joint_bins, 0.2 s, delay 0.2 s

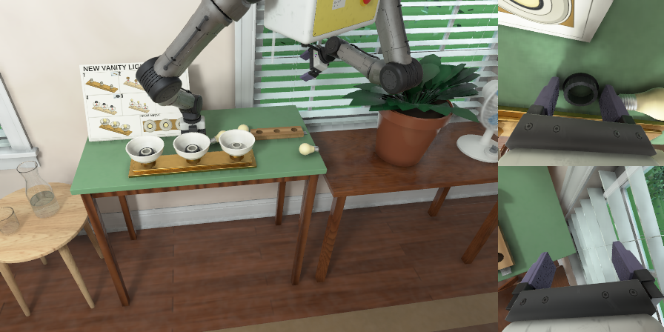R joints -40 -3 13 131 32 -49 99, 268 -258 230, 72 19 -67, 64 -56 53, 94. L joints 28 38 -81 79 43 -54 -157, 354 255 18, 0 0 -100, -51 -86 1, 67. Torso joints 620. Base. Camera -715 850 874, 60 -50 -63, -63 -78 2

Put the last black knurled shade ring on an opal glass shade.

128 128 128 128 128 128 128 255 128 128 128 128 128 128 128 106 128 128 128 128
